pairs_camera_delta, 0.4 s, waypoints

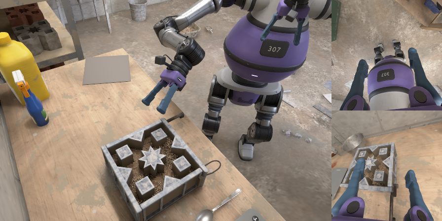R -38 -18 711, -57 82 -9, -46 -23 86, 100. L 404 -254 803, -4 68 73, -98 -17 11, 100. Camera 1570, 4 -68 -73

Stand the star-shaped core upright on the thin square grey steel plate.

R: position x=+0 y=+82 z=-76 rotation rx=+14.1 ry=-21.4 rz=+2.7 | L: position x=+0 y=+0 z=+0 rotation rx=+0.1 ry=+0.0 rz=+0.0
